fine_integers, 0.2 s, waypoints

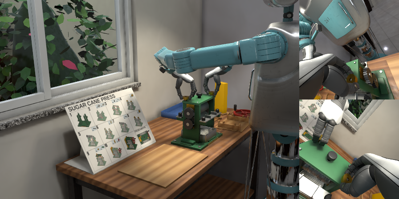R 397 -71 236, 0 1 -100, 100 -9 0, 24, tips 17 28 124, 22 67 126, 4 68 126. L 461 79 236, 0 -1 -100, 85 52 -1, 24, tips 20 -28 124, 21 -67 125, 4 -66 125. Base. Camera -343 1433 647, 58 -77 -26, -80 -60 -2
39667,-7088,23595,-23176,-21091,-99,2448,1748,2757,12394,2197,6654,12559,440,6755,12576,46096,7889,23645,-15329,-27419,93,2384,1979,-2778,12405,2143,-6700,12545,392,-6626,12509,0,0,0

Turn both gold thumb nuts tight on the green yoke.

39651,-7392,23595,-20485,-23818,53,2615,1648,2657,12394,2197,6754,12559,434,6889,12576,46249,7723,23626,-11886,-29116,-38,2657,1793,-2666,12392,2121,-6715,12536,392,-6825,12509,-9,-1,-1
